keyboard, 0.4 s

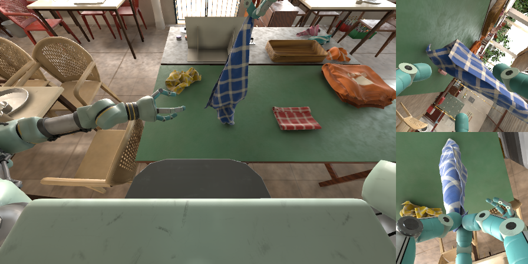R 140 119 414, -18 98 0, -82 -15 -56, 0, tips 0 -9 143, 6 5 141, -5 6 141. L -89 399 371, 82 34 47, -28 -47 84, 79, tips 0 48 147, 41 -24 147, -41 -24 147. Base. Head 0 58. Camera 1389, 0 85 53, 100 0 0

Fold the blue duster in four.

R> z22 L> f1
